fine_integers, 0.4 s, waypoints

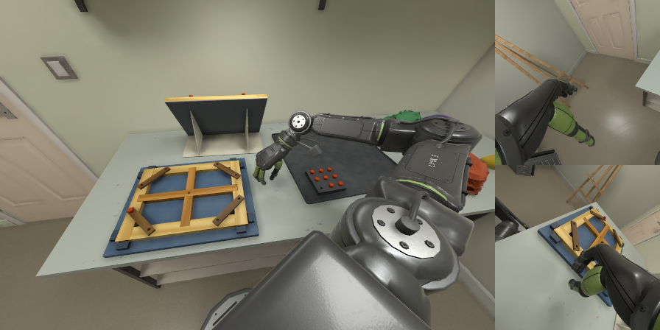R 343 -349 92, 0 0 -100, 27 96 0, 20, tips 15 29 125, 24 64 125, 7 64 126, -10 40 66, -22 39 60. L 297 448 422, 0 0 -100, -82 -57 0, 96, tips 15 12 123, 21 -106 124, 4 -106 125, -13 -107 122, -28 -104 102. Base. Head -38 45. Camera 83 -51 551, 55 -44 -71, -62 -78 0
34253,-34851,9169,4212,31126,13,1963,1477,2938,12464,2400,6384,12524,663,6418,12553,-979,4027,6609,-2164,3918,5992,29707,44839,42161,27848,-14477,67,9600,1505,1199,12309,2110,-10566,12424,399,-10619,12530,-1254,-10691,12154,-2814,-10438,10222,0,0,0,-6698,7859

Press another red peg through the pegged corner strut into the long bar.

27764,-48242,8476,4202,31160,-65,1949,1497,2959,12461,2398,6390,12523,661,6425,12551,-979,4026,6618,-2156,3868,5937,29651,44812,42185,27854,-14477,60,9600,1501,1195,12309,2111,-10564,12424,399,-10617,12530,-1256,-10692,12153,-2816,-10436,10222,-6,-11,0,-6694,7859
